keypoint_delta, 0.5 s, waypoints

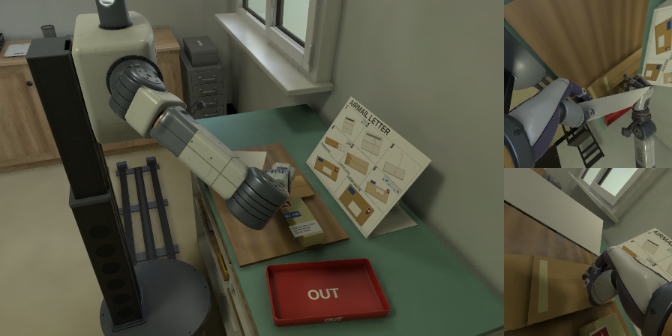R 102 800 983, 7 94 33, 18 -34 92, 0, tips 21 44 80, 17 48 125, 6 44 75, -10 40 66, -22 39 60. L -119 723 1034, 58 -2 -82, -23 -96 -14, 0, tips 15 -41 123, 23 -54 124, 6 -53 123, -11 -42 56, -22 -41 51. Base. Camera 854, 1 60 80, 100 -2 0

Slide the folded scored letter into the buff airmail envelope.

R501500500t500500500i500500500m500500500r500500500l500500500 L430536421546527539534529537t505470484i497515493m498519487r500500500l500500501 B500500500
